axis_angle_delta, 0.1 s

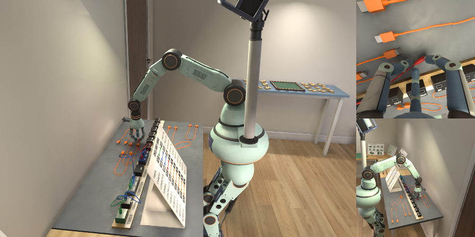R 542 -89 32, -2 -13 -99, -72 -68 11, 26, tips 0 -15 147, 28 16 147, -13 7 146. Base. Camera 201 1372 843, 6 -91 -41, -100 -8 4

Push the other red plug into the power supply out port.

position: -0.2 -0.1 -0.1; rotation: -0.04 -0.31 0.95 1.6; gripper: 2.6; thumb: 0.0 0.0 0.0; index: 0.0 0.0 0.0; middle: 0.1 0.0 0.1
